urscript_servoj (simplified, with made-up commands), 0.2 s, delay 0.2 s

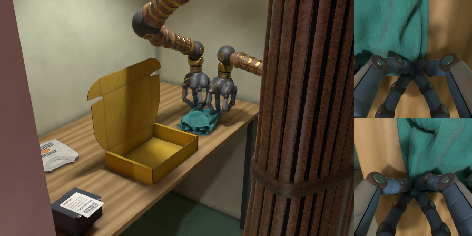R joints 24 -1 -42 98 0 -93 35, 525 -80 51, 7 4 -100, 96 -29 5, 10, tips 0 -14 174, 15 0 174, 0 16 174, -10 -1 172. L joints 16 57 -106 69 66 -65 -44, 632 -21 49, -5 -3 -100, 29 96 -4, 10, tips 0 15 175, 13 -1 173, 1 -14 174, -12 0 173. Torso joints 595. Base. Camera -875 864 829, 80 -41 -43, -46 -89 -1
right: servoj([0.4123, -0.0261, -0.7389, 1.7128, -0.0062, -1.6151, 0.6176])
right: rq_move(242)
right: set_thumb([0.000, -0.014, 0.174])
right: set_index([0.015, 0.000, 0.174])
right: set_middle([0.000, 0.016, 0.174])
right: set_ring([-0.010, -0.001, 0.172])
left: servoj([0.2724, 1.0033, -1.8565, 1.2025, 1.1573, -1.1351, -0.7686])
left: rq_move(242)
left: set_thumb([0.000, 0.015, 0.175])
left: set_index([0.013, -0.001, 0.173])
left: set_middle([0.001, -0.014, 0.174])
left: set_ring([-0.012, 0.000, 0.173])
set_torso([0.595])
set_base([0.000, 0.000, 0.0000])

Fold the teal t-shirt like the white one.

right: servoj([0.4002, -0.0306, -0.7450, 1.7687, -0.0104, -1.6683, 0.6352])
right: rq_move(255)
right: set_thumb([0.000, 0.001, 0.164])
right: set_index([-0.012, 0.000, 0.156])
right: set_middle([0.000, -0.010, 0.156])
right: set_ring([0.011, 0.000, 0.157])
left: servoj([0.3135, 1.0406, -1.8805, 1.2889, 1.1561, -1.1637, -0.7245])
left: rq_move(255)
left: set_thumb([0.000, -0.001, 0.164])
left: set_index([-0.011, 0.000, 0.156])
left: set_middle([0.000, 0.011, 0.157])
left: set_ring([0.012, 0.000, 0.156])
set_base([0.000, 0.000, -0.0001])
